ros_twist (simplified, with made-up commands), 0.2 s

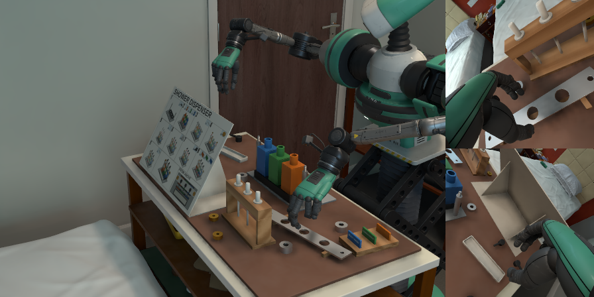R 421 -389 1057, 0 0 -100, 86 50 1, 37, tips 15 21 124, 24 73 125, 6 73 125, -10 40 67, -21 39 60. L 518 215 886, 2 0 -100, -98 -21 -2, 53, tips 15 -13 125, 23 -81 125, 6 -81 125, -10 -40 66, -21 -39 60. Base. Camera 1270 1227 1627, -42 -82 -40, -89 46 -1

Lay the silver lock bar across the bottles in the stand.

right_twist: {linear: {x: 0.000, y: 0.000, z: 0.000}, angular: {x: 0.00, y: 0.00, z: 0.00}}
right_gripper: {position: 0.037}
right_thumb: {thumb_x: 0.000, thumb_y: 0.000, thumb_z: 0.000}
right_index: {index_x: 0.000, index_y: 0.000, index_z: 0.000}
right_middle: {middle_x: 0.000, middle_y: 0.000, middle_z: 0.000}
right_ring: {ring_x: 0.000, ring_y: 0.000, ring_z: 0.000}
right_little: {little_x: 0.000, little_y: 0.000, little_z: 0.000}
left_twist: {linear: {x: 0.000, y: 0.000, z: 0.000}, angular: {x: 0.00, y: 0.00, z: 0.00}}
left_gripper: {position: 0.053}
left_thumb: {thumb_x: 0.000, thumb_y: 0.000, thumb_z: 0.000}
left_index: {index_x: 0.000, index_y: 0.000, index_z: 0.000}
left_middle: {middle_x: 0.000, middle_y: 0.000, middle_z: 0.000}
left_ring: {ring_x: 0.000, ring_y: 0.000, ring_z: 0.000}
left_little: {little_x: 0.000, little_y: 0.000, little_z: 0.000}
cmd_vel: {linear: {x: 0.000, y: 0.000}, angular: {z: 0.00}}
